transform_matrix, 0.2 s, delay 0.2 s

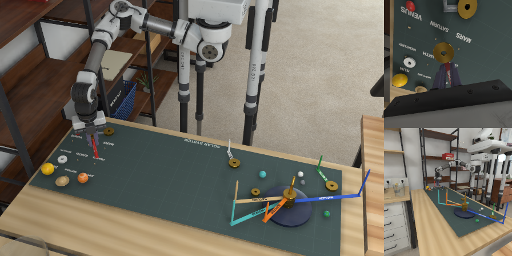R 634 -344 78, 1 0 -100, -58 81 -1, 11. Base. Camera 1542 305 1086, -72 -21 -66, -29 96 0
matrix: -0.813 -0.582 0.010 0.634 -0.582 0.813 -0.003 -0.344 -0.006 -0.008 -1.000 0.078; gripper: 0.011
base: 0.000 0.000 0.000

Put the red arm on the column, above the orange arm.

matrix: -0.294 -0.956 0.007 0.642 -0.956 0.294 -0.002 -0.264 0.000 -0.007 -1.000 0.113; gripper: 0.000
